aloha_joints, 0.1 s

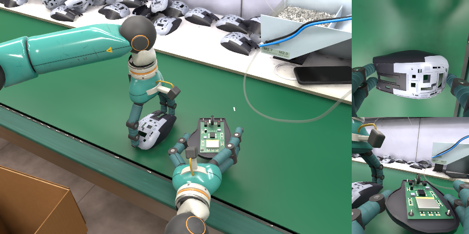R joints 55 33 -39 114 -28 -44 144, 616 -20 70, 93 38 -4, 38 -91 14, 85, tips 0 -35 146, 12 73 147, -12 60 147. L joints 108 45 -65 69 -98 92 -137, 638 129 32, 2 0 -100, -100 6 -2, 107, tips 0 64 146, 12 -61 147, -12 -60 147. Torso joints 333. Camera 118 -303 618, 63 44 -65, 53 -85 -6
[1.880, 0.786, -1.132, 1.198, -1.705, 1.607, -2.386, 0.85, 0.000, 0.064, 0.146, 0.012, -0.061, 0.147, -0.012, -0.060, 0.147, 0.951, 0.583, -0.686, 1.990, -0.486, -0.775, 2.521, 0.67, 0.000, -0.035, 0.146, 0.012, 0.073, 0.147, -0.012, 0.060, 0.147, 0.333]

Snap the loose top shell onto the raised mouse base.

[1.923, 0.791, -1.119, 1.198, -1.683, 1.653, -2.371, 0.73, 0.000, 0.050, 0.148, 0.012, -0.050, 0.148, -0.012, -0.050, 0.148, 0.942, 0.580, -0.680, 1.984, -0.506, -0.758, 2.529, 0.56, 0.000, -0.006, 0.136, 0.012, 0.073, 0.147, -0.012, 0.018, 0.144, 0.333]
